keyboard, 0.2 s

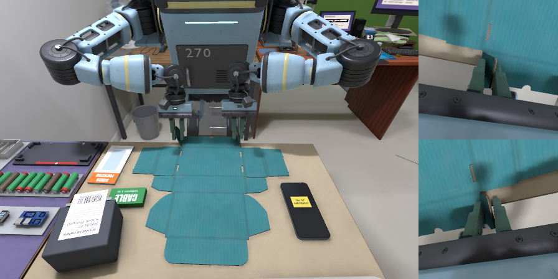R -116 463 611, 0 96 -28, -100 1 4, 18. L 93 453 601, 0 96 -29, -100 2 5, 12. Base. Camera 1293, -1 62 79, 100 1 0

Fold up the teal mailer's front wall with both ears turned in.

R> r5 s13 L> r5 s9 i15 l1 x6
